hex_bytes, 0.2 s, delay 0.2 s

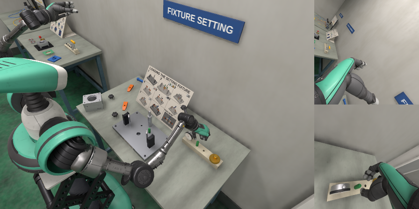R 241 847 630, 0 100 1, 99 0 15, 28, tips 14 25 125, 24 68 125, 7 68 125, -10 40 66, -21 39 60. L -424 270 1007, 87 10 47, 47 4 -88, 96, tips 15 12 123, 21 -106 124, 4 -106 125, -13 -107 122, -28 -104 102. Base. Camera 963, 0 68 73, 100 0 0

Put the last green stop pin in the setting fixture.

7FE7F78B6800800800B53800800800800800800800800800800800800800800800800800800800800800000800800800800800800800800800800800800800800800800800800
